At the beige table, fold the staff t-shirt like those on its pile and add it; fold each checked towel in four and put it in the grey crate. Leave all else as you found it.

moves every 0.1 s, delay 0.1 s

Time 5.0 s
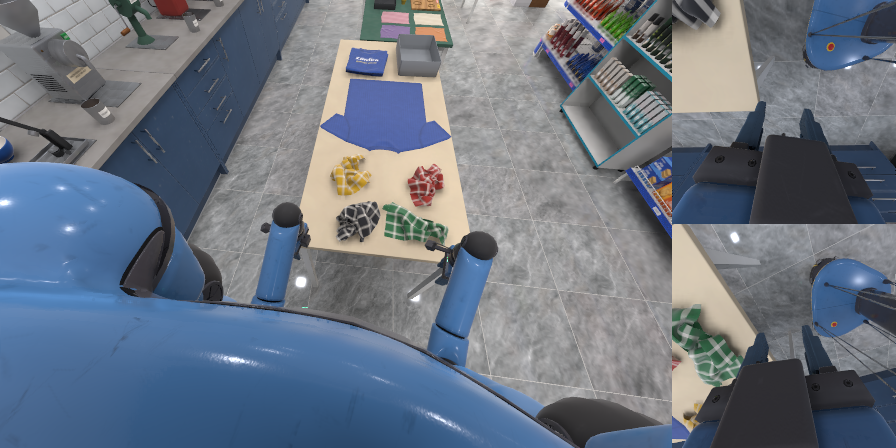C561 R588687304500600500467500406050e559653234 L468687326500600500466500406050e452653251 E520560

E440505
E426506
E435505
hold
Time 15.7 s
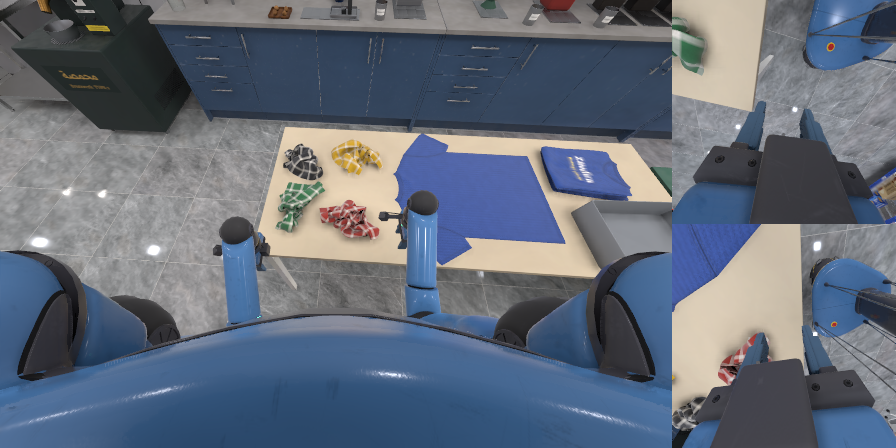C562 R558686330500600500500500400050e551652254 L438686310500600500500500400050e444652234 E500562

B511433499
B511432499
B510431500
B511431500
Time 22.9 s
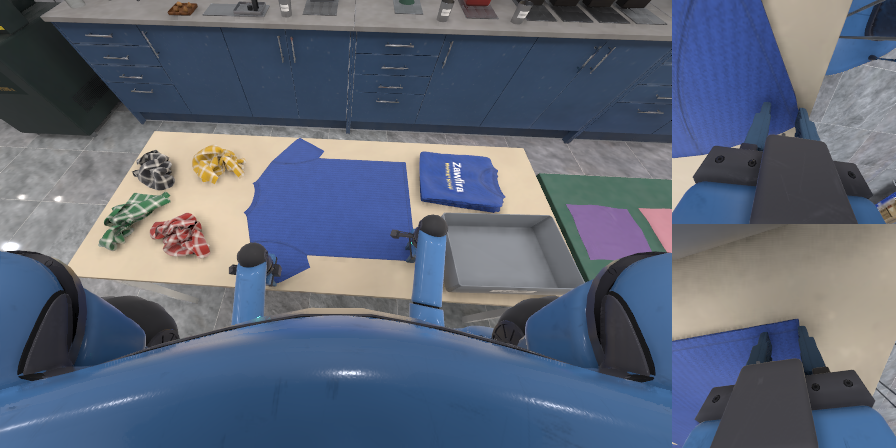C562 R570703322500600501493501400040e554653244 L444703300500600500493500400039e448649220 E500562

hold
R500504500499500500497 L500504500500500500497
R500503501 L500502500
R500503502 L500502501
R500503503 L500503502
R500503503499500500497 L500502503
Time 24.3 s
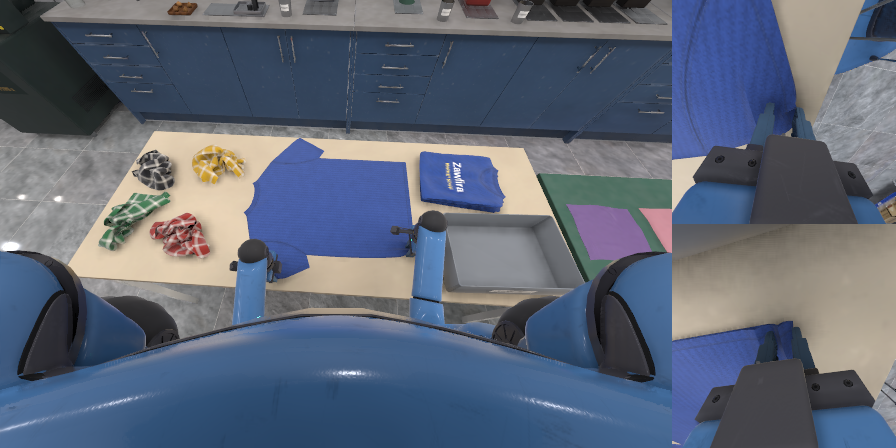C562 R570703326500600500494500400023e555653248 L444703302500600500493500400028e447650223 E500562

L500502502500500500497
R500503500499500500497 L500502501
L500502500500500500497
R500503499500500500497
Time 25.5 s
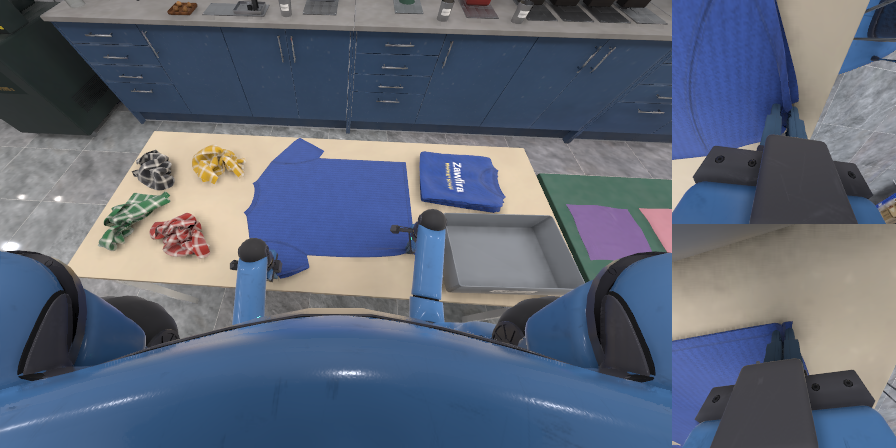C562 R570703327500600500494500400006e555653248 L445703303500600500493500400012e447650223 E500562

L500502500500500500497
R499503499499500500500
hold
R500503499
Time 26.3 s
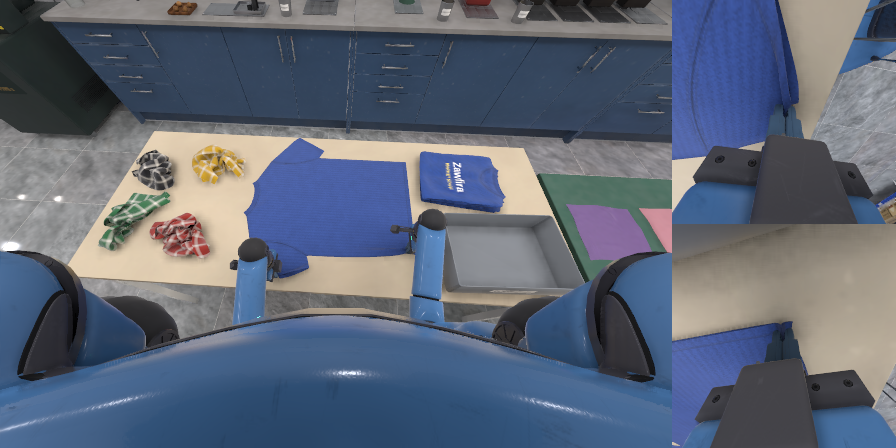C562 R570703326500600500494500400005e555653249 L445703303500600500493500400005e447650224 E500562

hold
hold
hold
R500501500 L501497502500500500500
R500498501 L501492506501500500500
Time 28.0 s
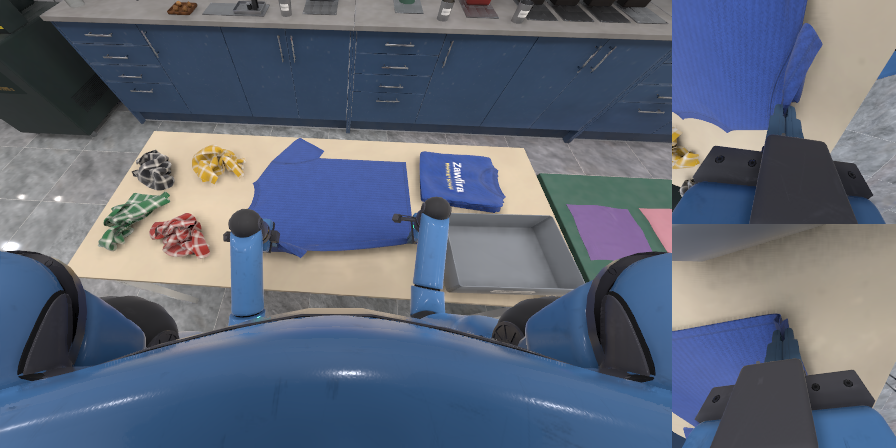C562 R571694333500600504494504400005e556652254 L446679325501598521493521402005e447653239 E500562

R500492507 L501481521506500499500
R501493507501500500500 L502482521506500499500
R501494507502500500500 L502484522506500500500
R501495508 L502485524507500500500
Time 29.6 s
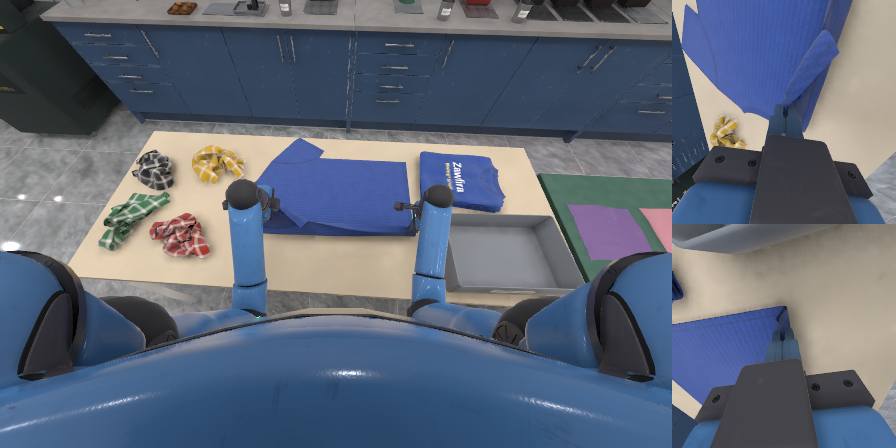C562 R571688342500600508494508401005e557651261 L448663350503591542494542410005e446652257 E500562

hold
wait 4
R500501501 L500501505499500500500
R501501503 L501503511498500500500
R501501506499500500500 L502505517496500500500
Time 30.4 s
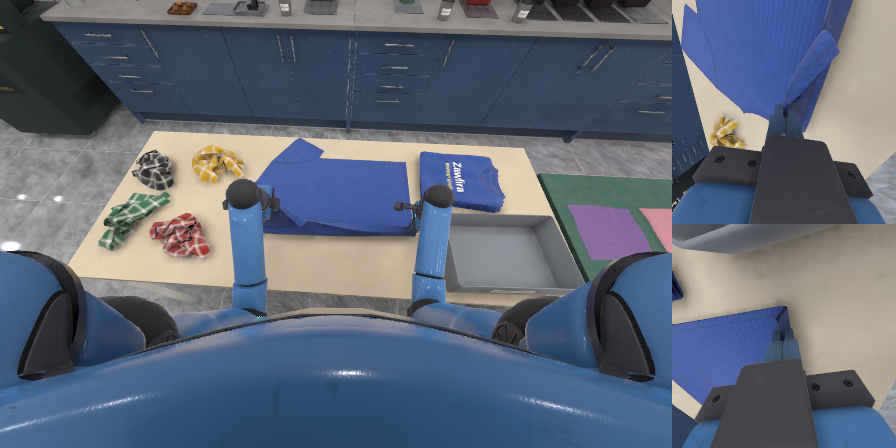C562 R571688342500600508494508401005e557651262 L448664351503591542494542409005e446652258 E500562

R501502508 L502507521495500500500
R500502509499500500500 L501507524495500501500
R500502508 L501507523496500501500
R501503507499500500500 L501510521496500500500
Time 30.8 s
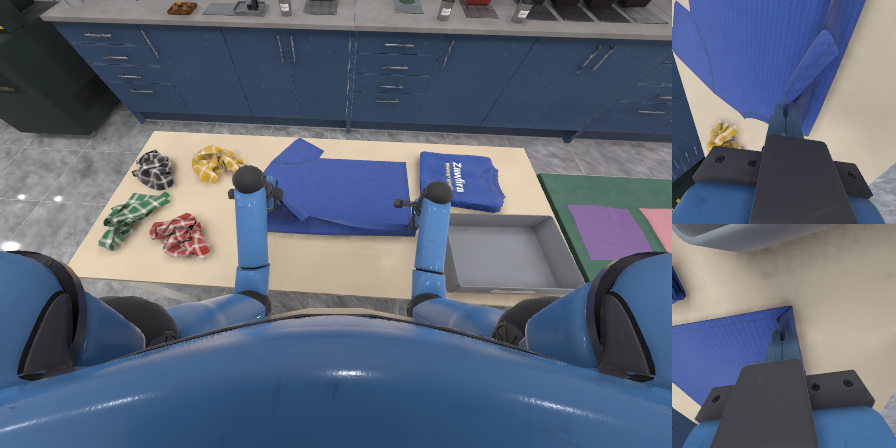C562 R571689345500600507494507400005e558650265 L448667359502594535494535407005e447650268 E500562

R501504507 L501514519496500500500
R500505507499500500500 L501515519496500500500
R500505506 L501515519496500500500
R501504507 L501514519496500500500
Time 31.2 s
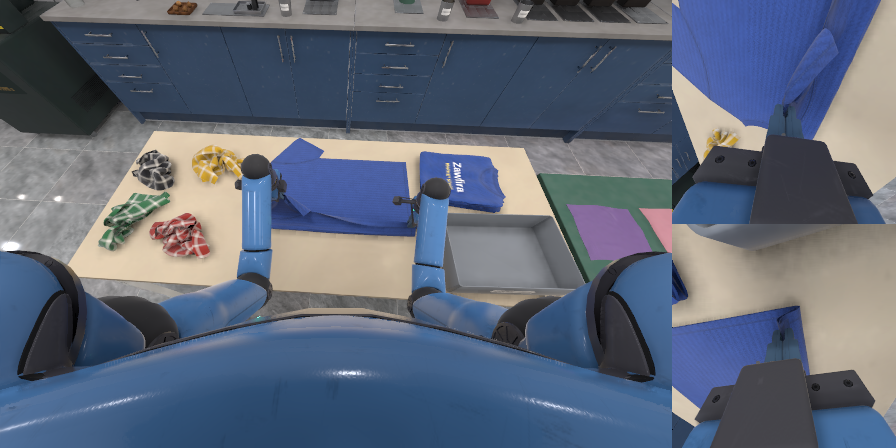C562 R572691349500600505494505400005e559649269 L449672369502596528493529404005e447646278 E500562

R501505507499500500500 L501514519496500501500
R500505506 L502515519497500501500
R500505506499500500500 L502516518497500500500
R500505506 L501517517497500500500
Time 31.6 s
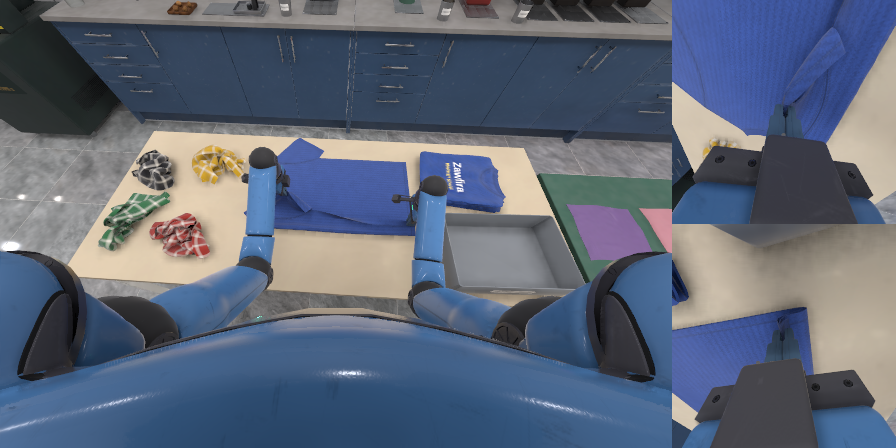C562 R572694351500600504494504400005e559649271 L449679377501597522493522403005e447642287 E500562

R500505505 L501517517497500500500
R500506505499500500500 L501517517497500500500
R501506506 L501517517497500500500
R501506506 L501517517497500501500
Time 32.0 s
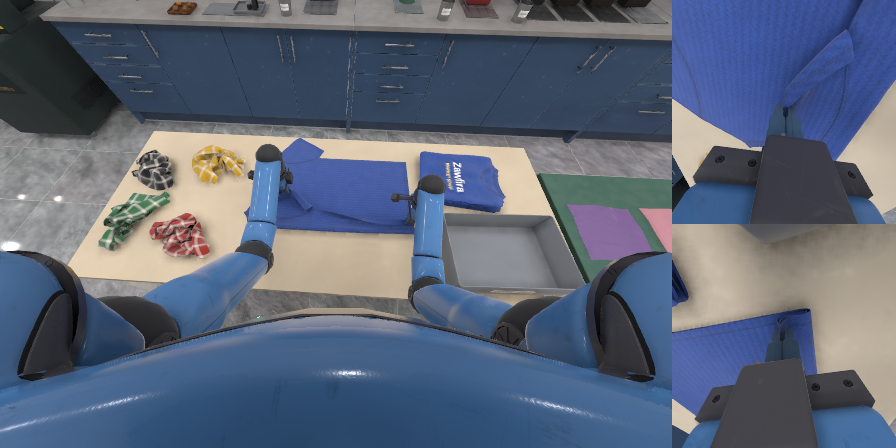C562 R572696354500600502494502400005e559648274 L450688385501599517493517402005e448637296 E500562

R500506505499500500500 L502517516497500501500
R500506505 L502518516497500500500
R501506505 L501518515497500500500
R500505504500500500500 L500514512498500500500
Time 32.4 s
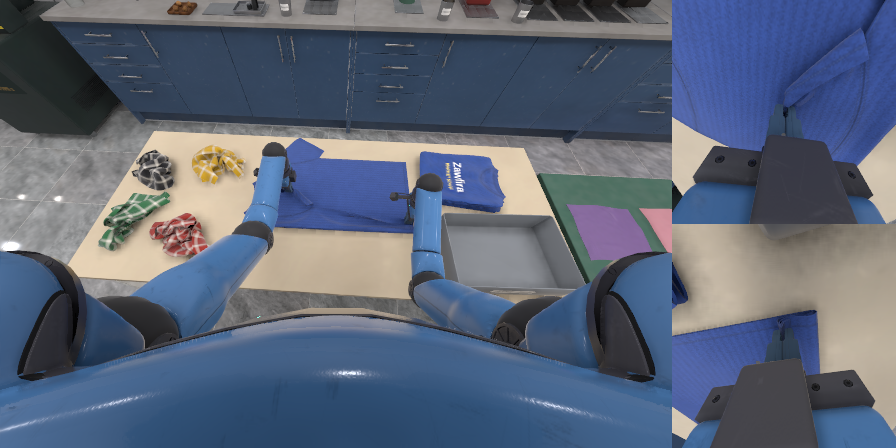C562 R572699357500600501494501400005e560646277 L451696393501599512493512401005e448628306 E500562

R500503503 L500510508499500500500
L500505503499500500500
R500500500500500500500
hold
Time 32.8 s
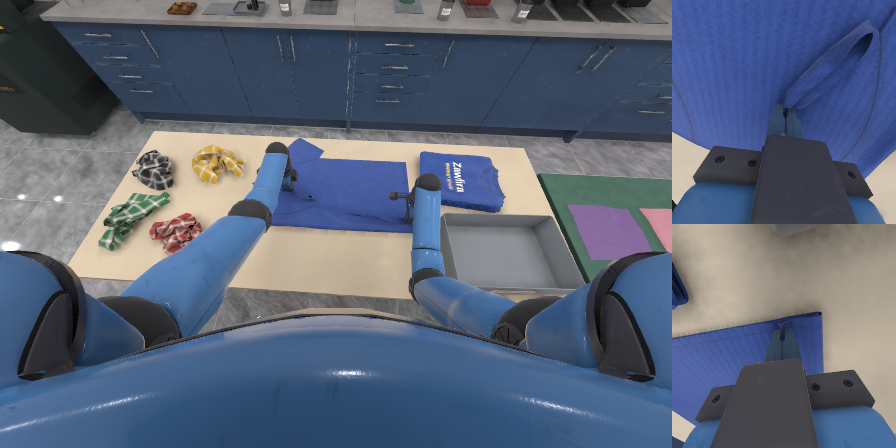C562 R572701358500600500494500400005e560646279 L451701396501600508493508401005e448619315 E500562

L500500500
hold
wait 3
R500500500500500500536 L500500500500500500535
hold
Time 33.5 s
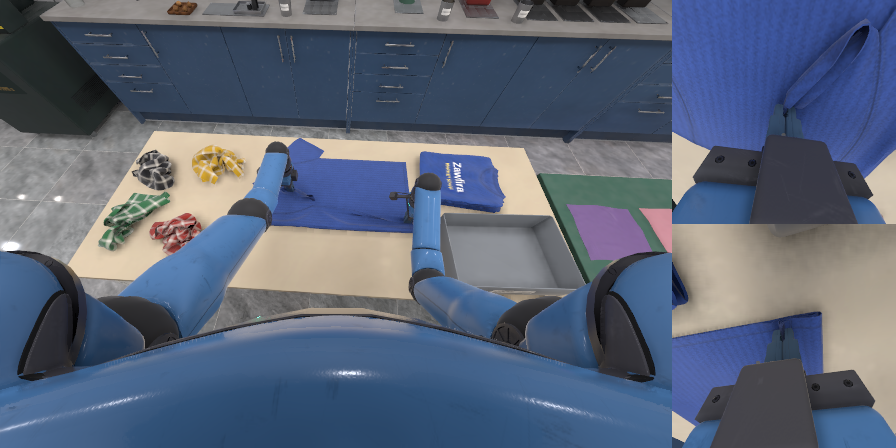C562 R572701358500600500494500400005e560646279 L451701397501600509493509401005e448619315 E500562

R500500501
hold
L500499500
hold
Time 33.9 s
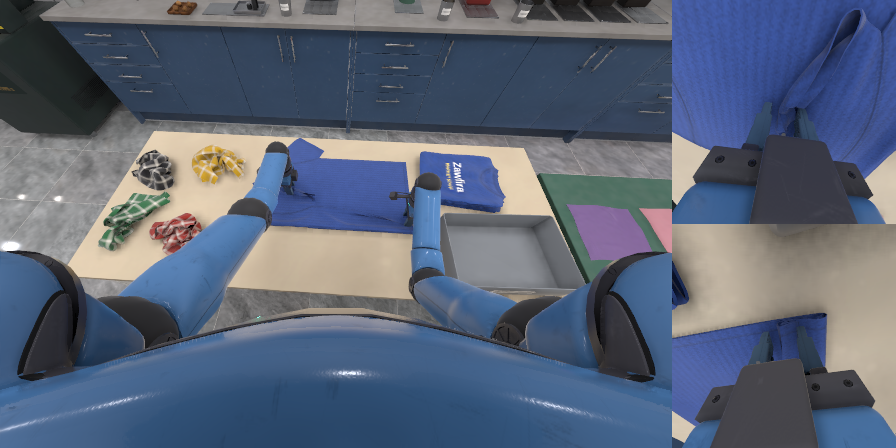C562 R572701358500600500494500400041e560646279 L451701396501600508493509401040e448619315 E500562

hold
R500499500 L500500500
L500499501
R500499501
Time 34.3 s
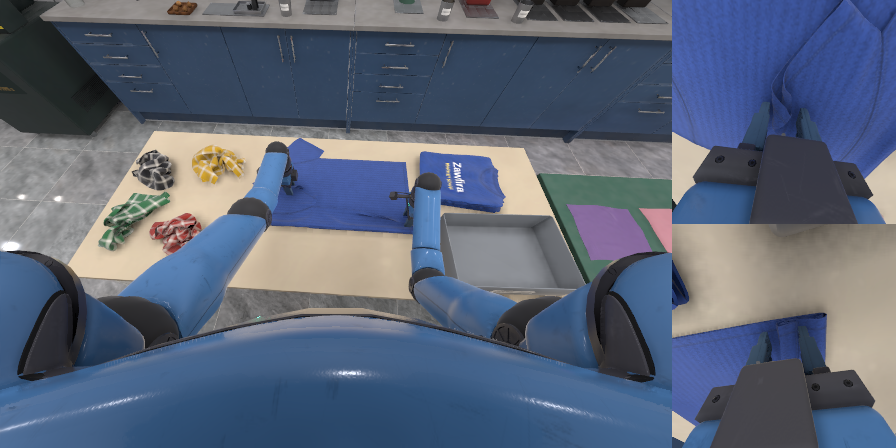C562 R572701358500600500494500400041e560646279 L451701397501600509493509401040e448619315 E500562

R500499501
hold
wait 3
R501499503 L501499503502500500500
R501498507 L501499507504500500500
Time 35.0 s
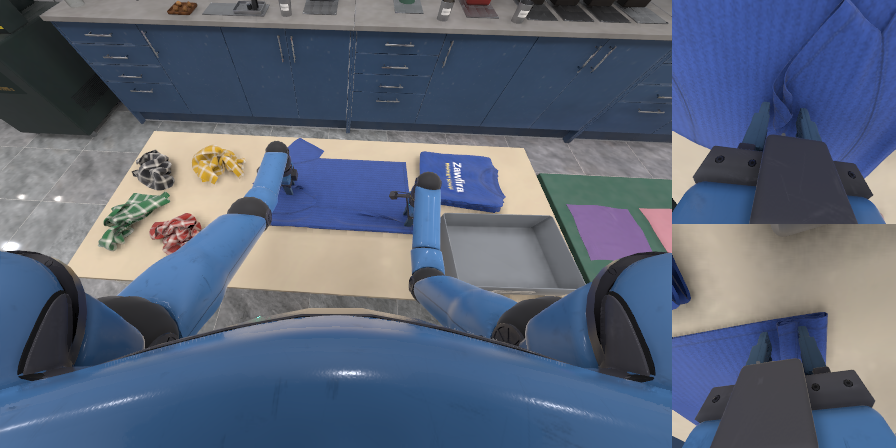C562 R572700359500600500494500400041e560646280 L451700397501600509493509401040e448619315 E500562

R501498511 L501499510505500500500
R501498513 L501499512507499500500
R501498515 L501499514508500499500
R500498514 L501499513508500499500
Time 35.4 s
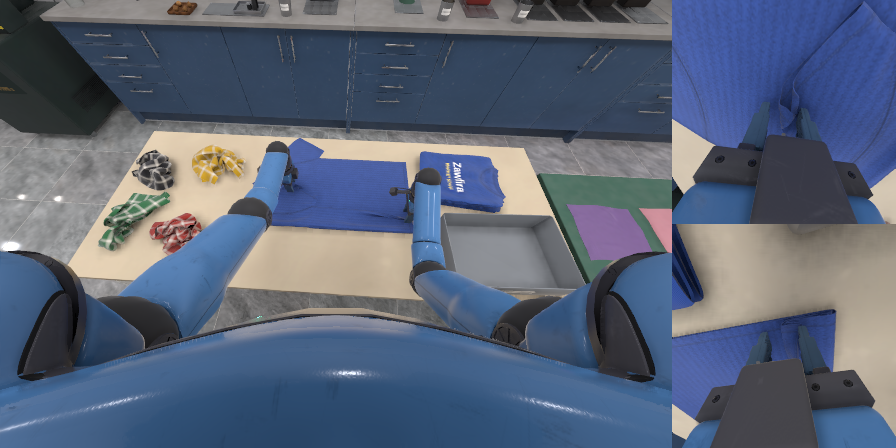C562 R573700363500600500494500400041e560644284 L451700401501599517494517402040e448619315 E500562

R501498514 L500497514508500499500
R501499515 L501497513507500500500
R501500515 L501496514508500500500
R501500514 L501497513508500499500
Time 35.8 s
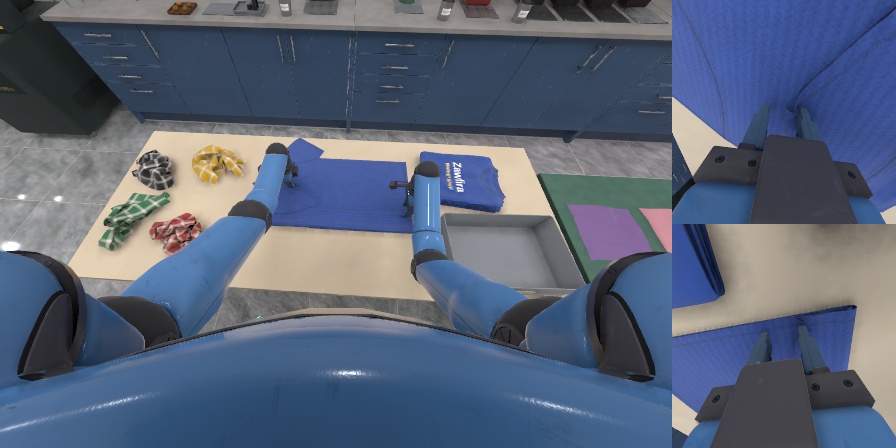C562 R573699370500600500494500400041e561640291 L451699407502596528494528404040e448620314 E500562

R501499512 L500498511506500499500
R501499508 L500498508504500500500
R500499504 L500499504
L500499501501500500500
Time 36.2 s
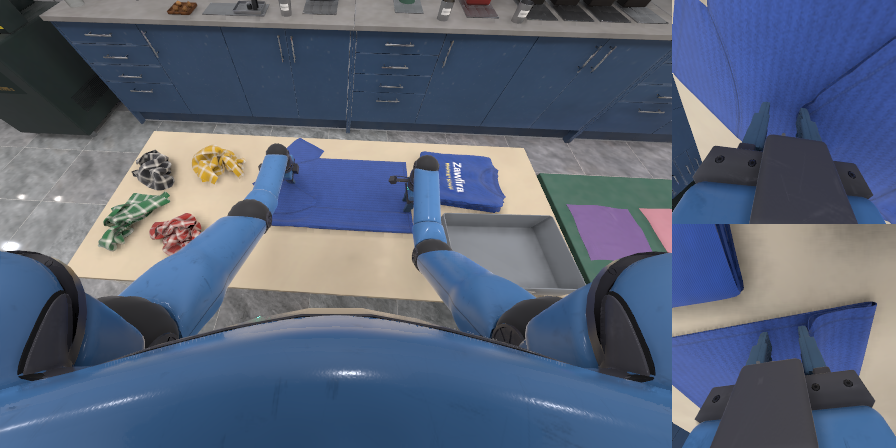C562 R573699375500600500494500400041e562636296 L452698412503593537494537407040e448620314 E500562

L500499500
hold
hold
R500491499 L500491497
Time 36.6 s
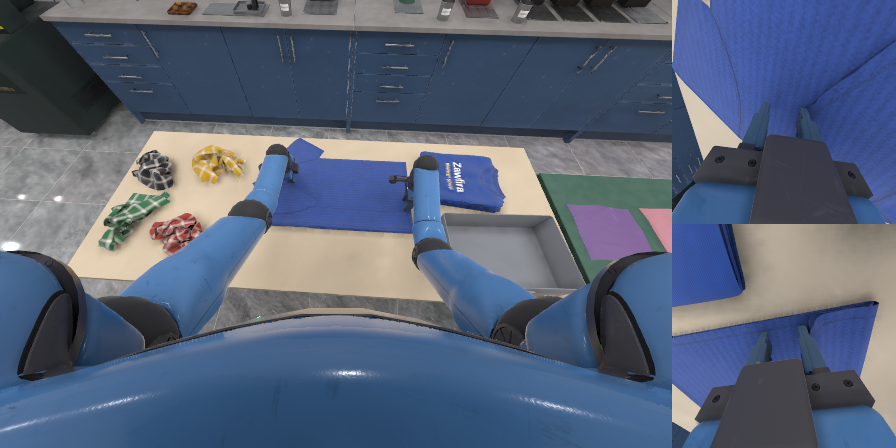C562 R573699375500600500494500400041e562636296 L452698413503593537494537407040e448620314 E500562

R500482496 L500481493
R499478489 L498478483499500500500
R498479482 L497478473
R497485475501500500500 L495485464498499500500
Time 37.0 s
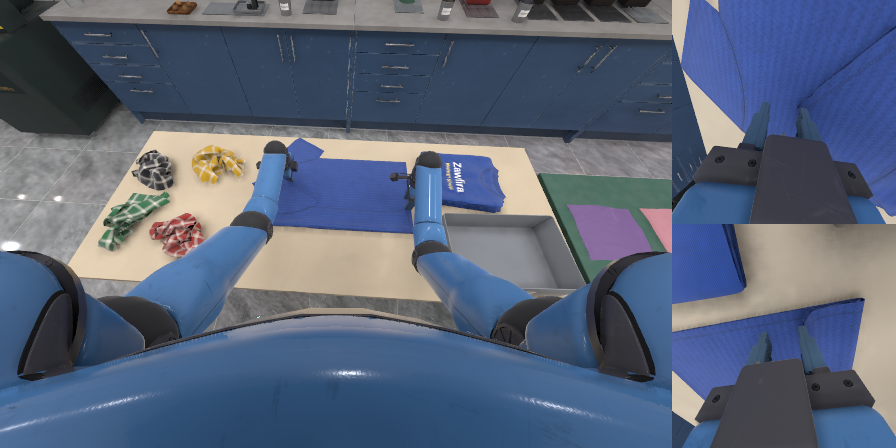C563 R573693373500600500494500400041e561638293 L451692409502593537494537407040e448627307 E500562

R496492469502499500500 L494493457497499500500
R495496467 L494497455496499500500
R495497467501499500500 L494498455496499500500
R496497467501499500500 L494498455496499500500
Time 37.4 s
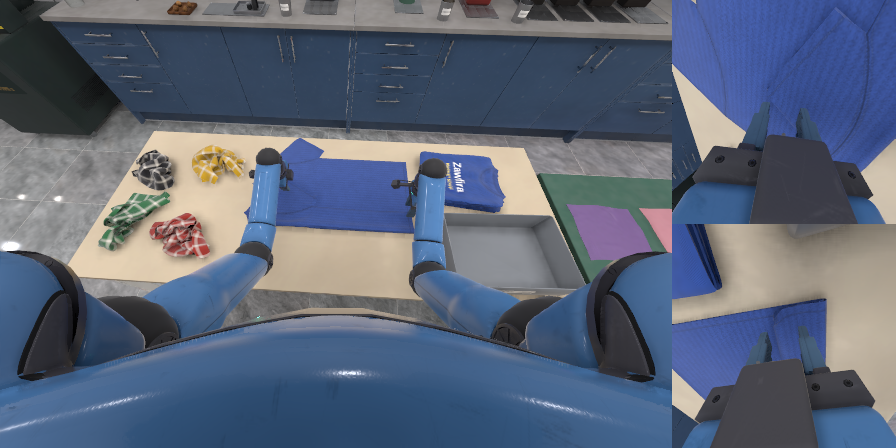C562 R571688361500600503495503400041e560645281 L449687391502594534495534406040e447639292 E500562

R496497467501499500500 L494498455496499500500
R496496467502499500500 L493497455496499500500
R495496467 L493497455496499500500
R495496467501499500500 L494497455496499500500
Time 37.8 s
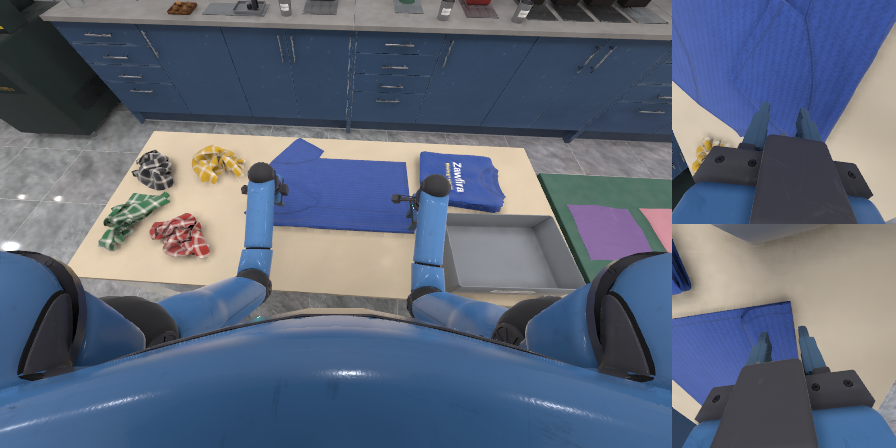C562 R570686346500600506496506400041e558650266 L446686371502596529496529404040e446647276 E500562

R496496468502499500500 L494498455496499501500
R496496468 L494498455496499501500
R495497467501499500500 L494497455496499500500
R495497467501499500500 L493497455496499500500
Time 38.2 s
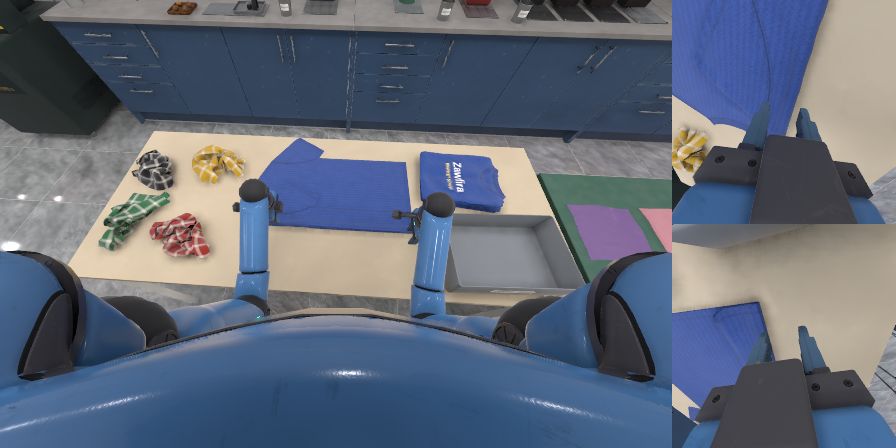C562 R568685331500600508497508400041e556653252 L444684352500597524498524403040e446651261 E500562

R496496467501499500500 L493497455496500500500
R496496467502499500500 L494497455496500500500
R496496468 L494498456497499500500
R496496468501500500500 L494498456497499500500
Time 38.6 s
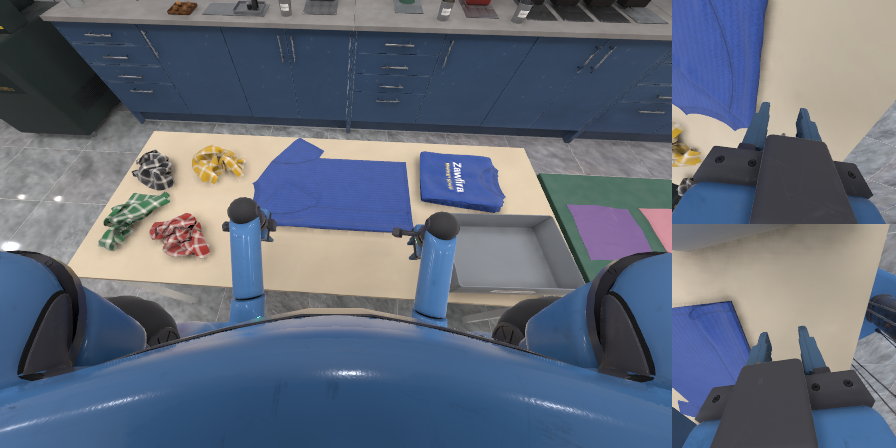C562 R566683316500599511499511401041e553652236 L441683332500598519498519402040e446653246 E500562

R496496468502499500500 L494497457496499500500
R496497474 L495497465496499500500
R497498482 L497498475
R499499492 L499500488
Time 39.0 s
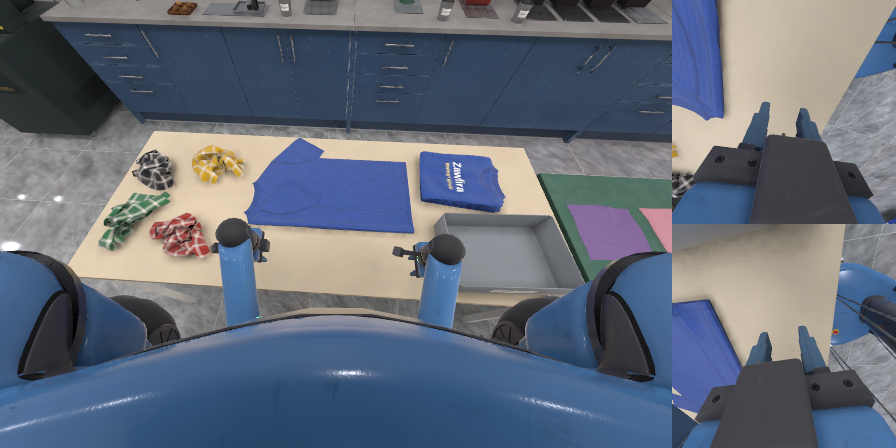C562 R564681303500599514500514401041e550650221 L439681314500599515500515401040e448652232 E500562

R500500498500500500500
L500500500
hold
hold
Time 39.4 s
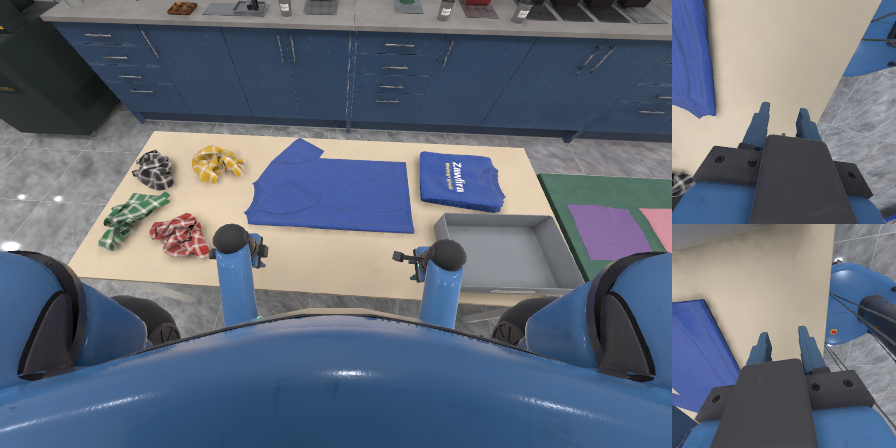C562 R564681301500599514500514401041e549649218 L438681310500599514500514401040e449651228 E500562

B500502500
B499504500
B499507500
B498510500
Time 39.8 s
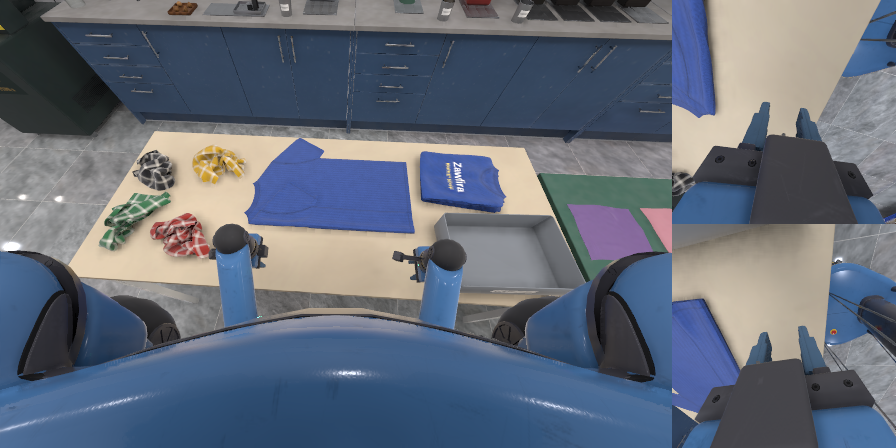C562 R563681301500599514500514401041e549649218 L438681310500599514500514401040e448651228 E500562

B498513499
B497515499
R499500500 L499500500 B497517500
B497520500
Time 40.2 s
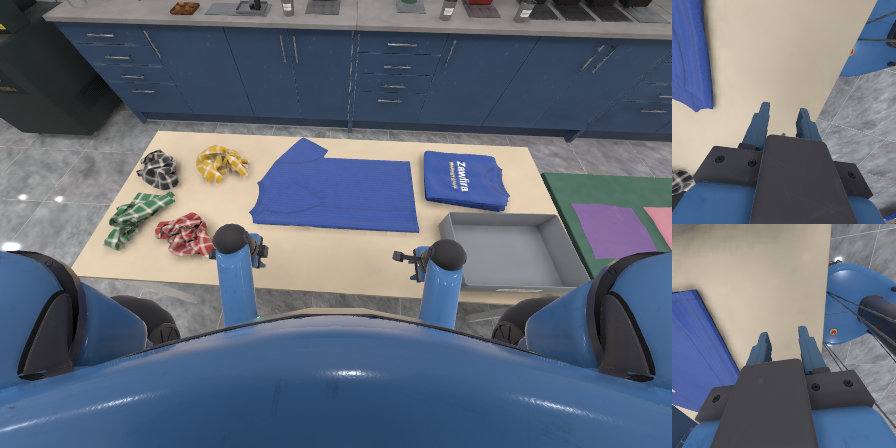C562 R564681301500599514500514401041e549649218 L438681310500599514500514401040e449651228 E500562

B497523499
B496526499
B495528499
B495531499
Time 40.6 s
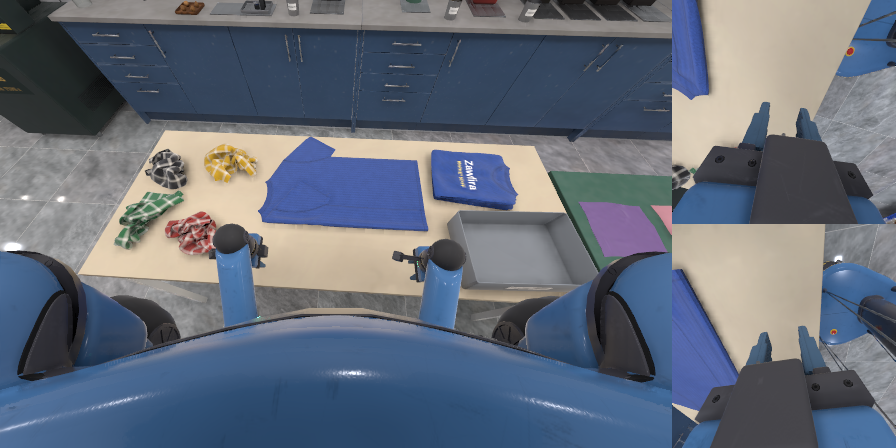C562 R563681301500599514500514401041e549649218 L438681310500599514500514401040e448651228 E500562

B494533499
B494535499
B494537499
B494539499
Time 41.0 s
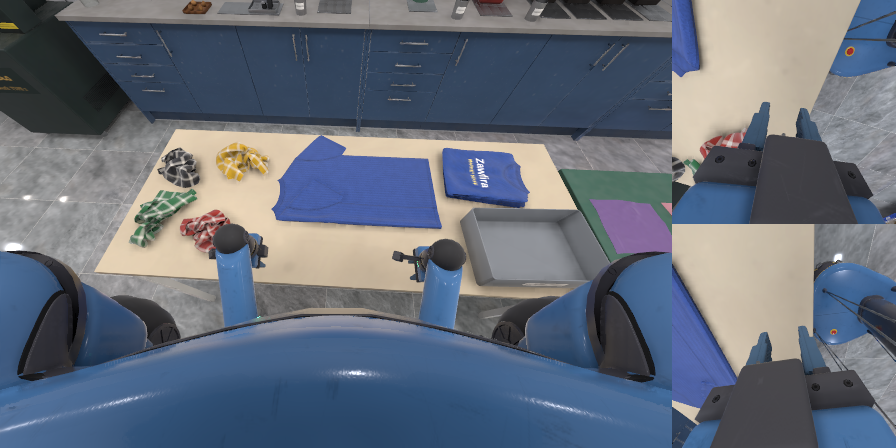C562 R563681301500599514500514401041e549649218 L438681311500599514500514401040e449651228 E500562

B493541498
B493544498
B493545499
B492547499
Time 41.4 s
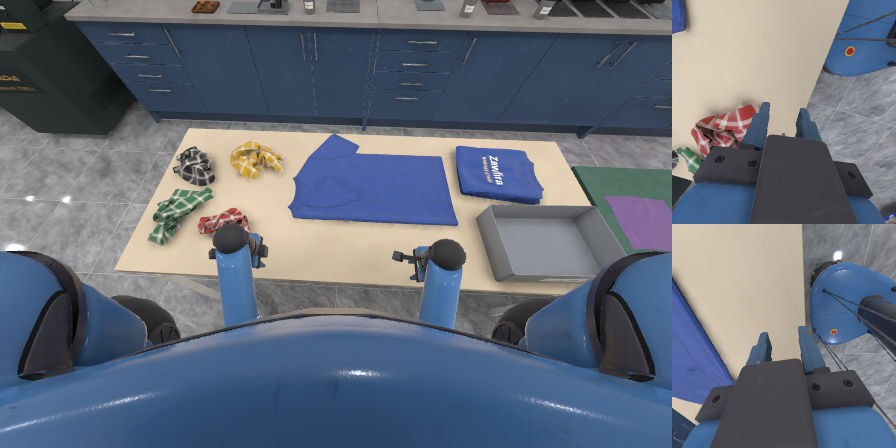C562 R563681301500599514500514401041e549649218 L438681310500599514500514401040e448651228 E500562

B492548498
B492549498
B492551499
B491553498
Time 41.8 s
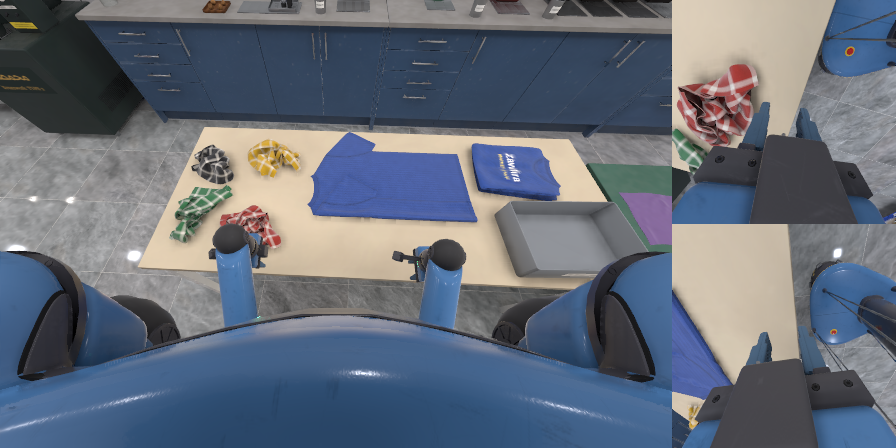C562 R563681301500599514500514401041e549649218 L438681311500599514500514401040e449651228 E500562

B491553498
B491554498
B491555498
B491555498
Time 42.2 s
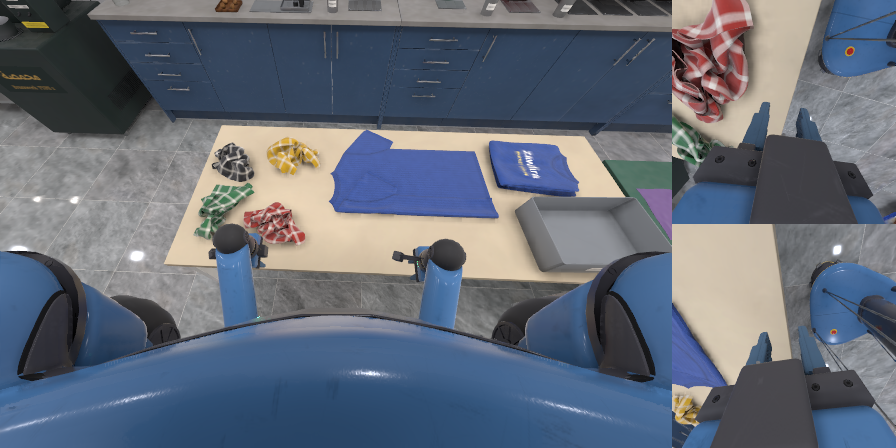C562 R564681301500599514500514401041e549649219 L438681311500599514500514401040e449651228 E500562

B491555499
B491556499
B491557498
B490557498
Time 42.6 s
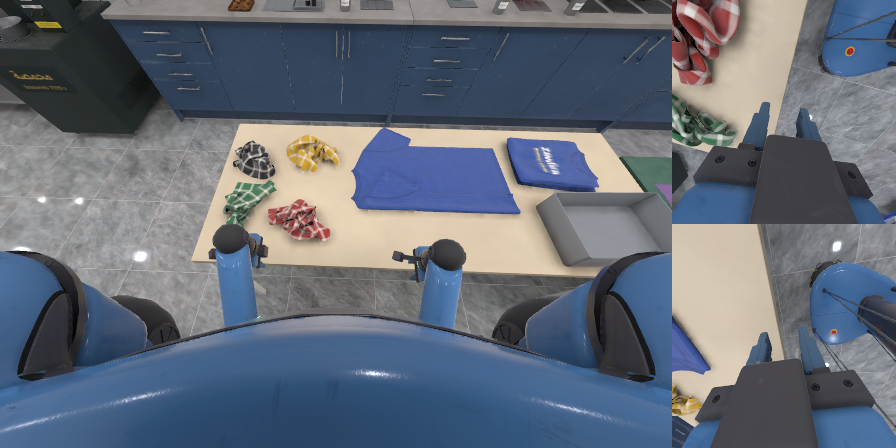C562 R563681301500599514500514401041e549649218 L438681311500599514500514401040e449651228 E500562

B490557498
B491557498
B491556498
B491555498
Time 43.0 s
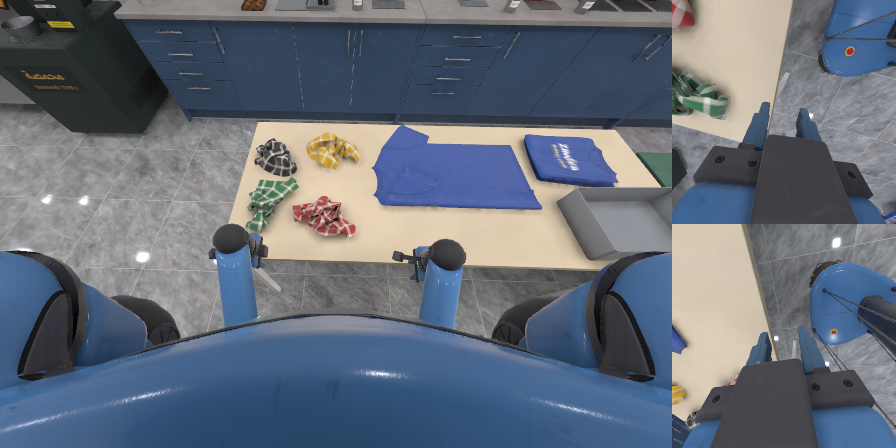C562 R564681301500599514500514401041e549649219 L438681311500599514500514401040e449651229 E500562

B491555498
B491554499
B491553499
B492552498
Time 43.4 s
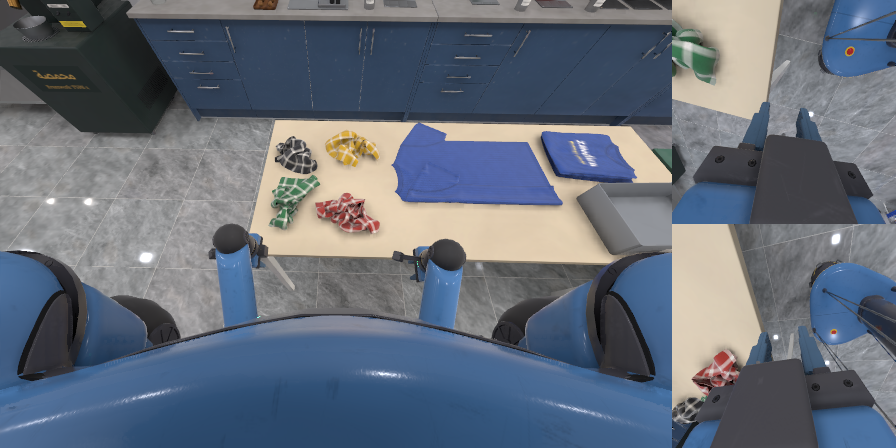C562 R563681301500599514500514401041e549649218 L438681310500599514500514401040e449651228 E500562

B492552498
B492550498
B492548498
B492547499
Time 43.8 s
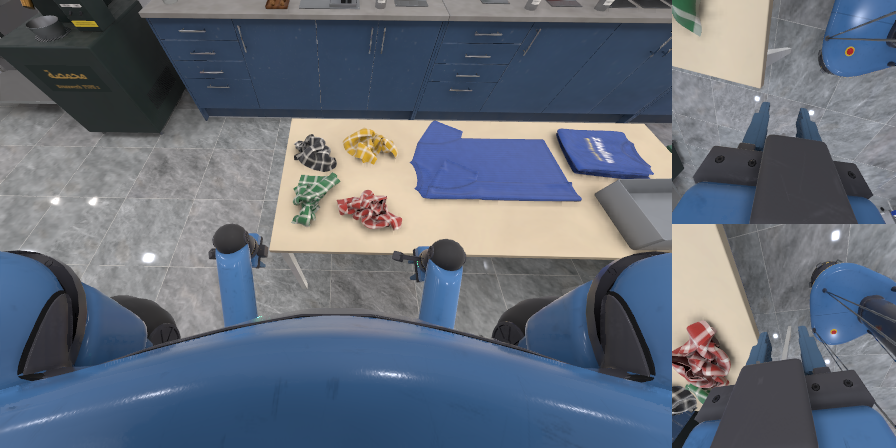C562 R564681301500599514500514401041e550649218 L438681311500599514500514401040e449651228 E500562

B492546499
B493544498
B493541498
B493540499
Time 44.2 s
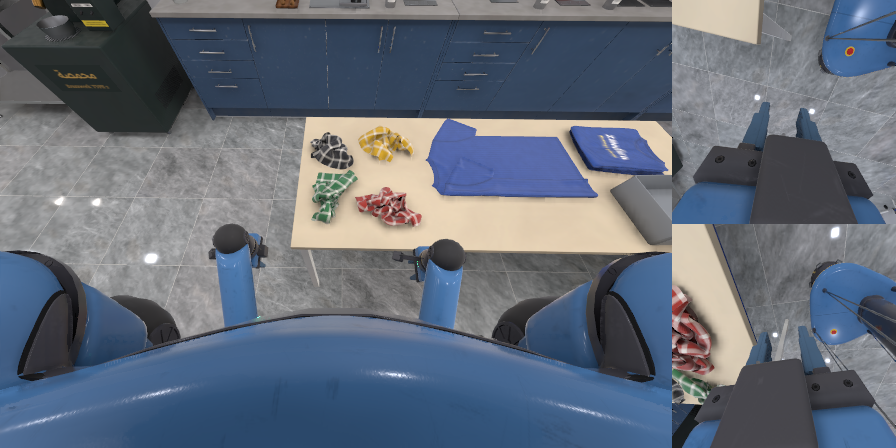C562 R564681301500599514500514401041e550649219 L438681311500599514500514401040e449651229 E500562

B494538499
B495535499
B494533499
B494531499
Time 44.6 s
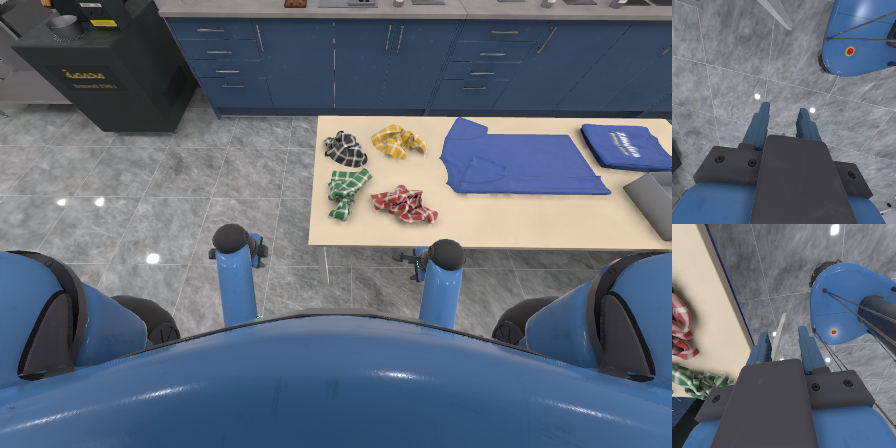C562 R564681301500599514500514401041e550649219 L439681311500599514500514401040e449651229 E500562

B495529499
B496526499
B496524499
B497521500
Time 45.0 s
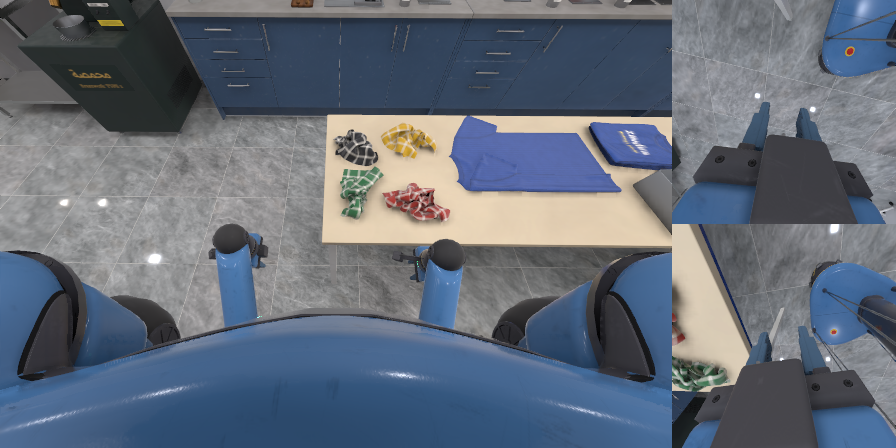C562 R564681301500599514500514401041e550649219 L439681311500599514500514401040e449651229 E500562

B497519500
B497516499
B498513499
B499510500
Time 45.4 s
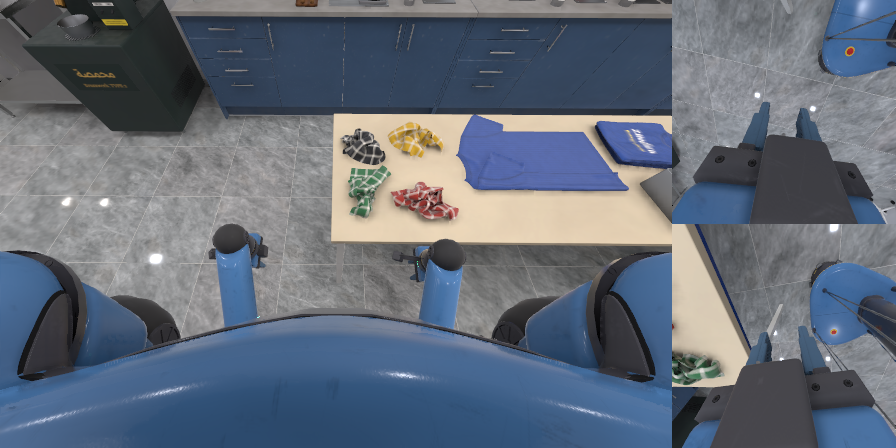C562 R564681301500599514500514401041e550649218 L439681310500599514500514401040e449651228 E500562

B499507500
B499505500
hold
B500502497
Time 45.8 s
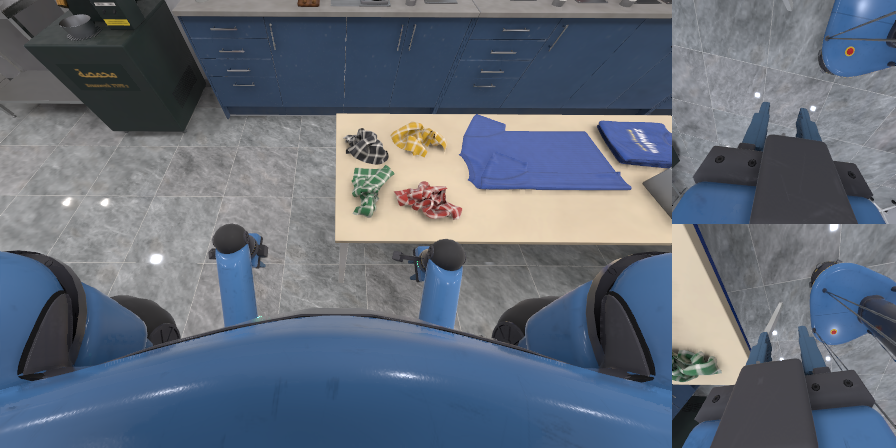C562 R564681301500599514500514401041e550649218 L438681311500599514500514401040e449651228 E500562

B500505492
B500511487
B500516482
B500520476
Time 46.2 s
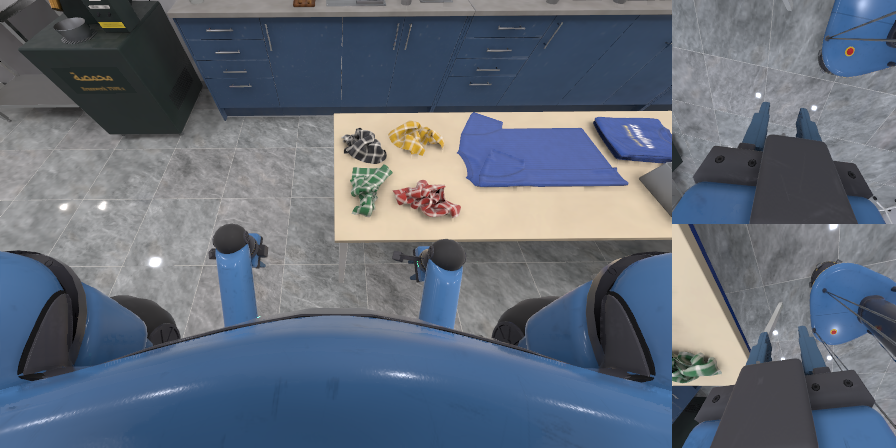C562 R563681301499599514500514401041e548649218 L438681311500599514500514401040e448651228 E500562

B501524470
B501528465
B501532460
B502535455
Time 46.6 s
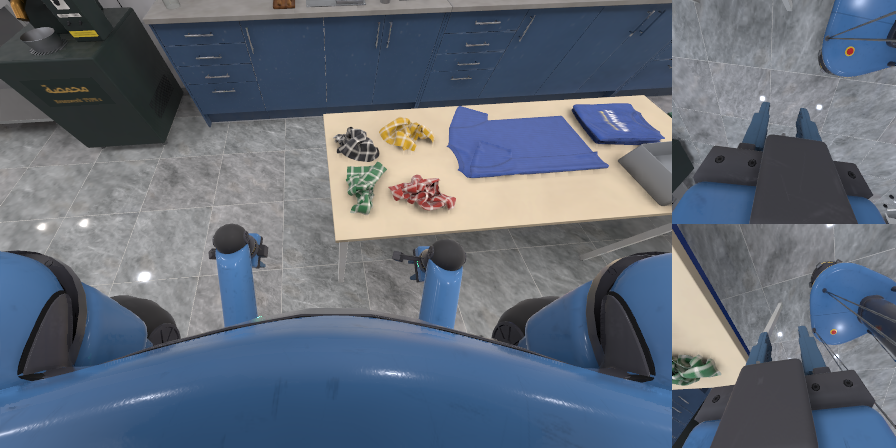C562 R563681301500599514500514401041e549649219 L438681311500599514500514401040e449651229 E500562

B502539450
B502543447
B502546443
B503549439
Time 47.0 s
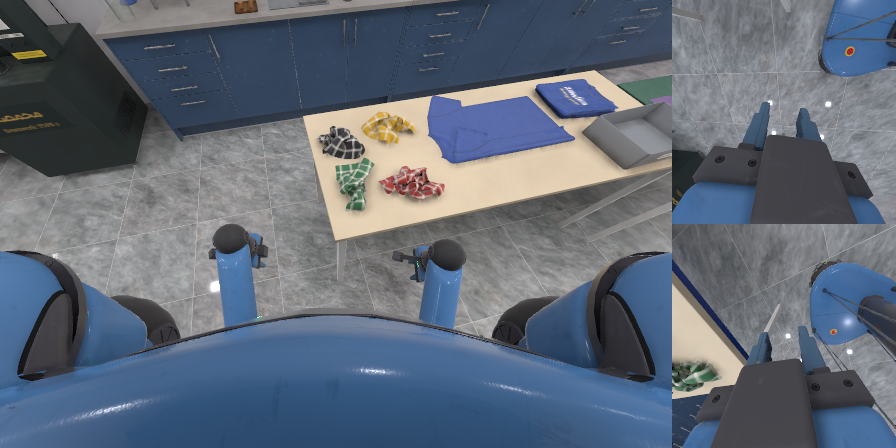C562 R563681301500599514500514401041e549649219 L438681311500599514500514401040e448651228 E500562

B503551435
B503553432
B504555431
B504557429
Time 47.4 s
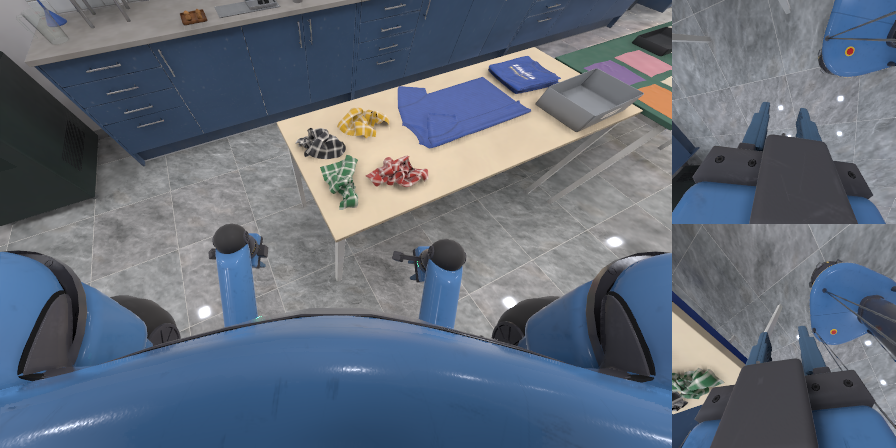C562 R563681301500599514500514401041e549649219 L438681311500599514500514401040e449651229 E500562

B504558427
B504559425
B504560425
B504561424
